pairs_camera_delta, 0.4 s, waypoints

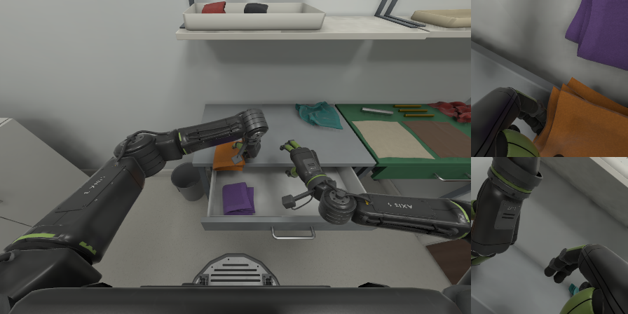R 179 11 552, -12 0 99, -13 -99 -2, 71, tips 15 3 124, 24 90 125, 7 90 125, -10 40 66, -22 39 60. L 9 -30 635, -56 -4 83, -70 -51 -49, 20, tips 15 -29 124, 24 -65 125, 6 -65 125, -10 -40 66, -22 -39 59. Base. Head 0 50. Camera 1280, 0 -64 -77

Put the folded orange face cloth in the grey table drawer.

R: position x=+0 y=+0 z=+0 rotation rx=+0.0 ry=+0.1 rz=+0.0 grip=+1 thumb thumb_x=+0 thumb_y=-1 thumb_z=+0 index index_x=+0 index_y=+0 index_z=+0 middle middle_x=+0 middle_y=+0 middle_z=+0 ring ring_x=+0 ring_y=+0 ring_z=+0 little little_x=+0 little_y=+0 little_z=+0 | L: position x=+16 y=-1 z=-4 rotation rx=-0.1 ry=+0.1 rz=-0.2 grip=+10 thumb thumb_x=+0 thumb_y=+5 thumb_z=+0 index index_x=+0 index_y=-5 index_z=+0 middle middle_x=+0 middle_y=-5 middle_z=+0 ring ring_x=+0 ring_y=+0 ring_z=+0 little little_x=+1 little_y=+0 little_z=+0 | base forward=+0 left=+0 turn_left=+0.0
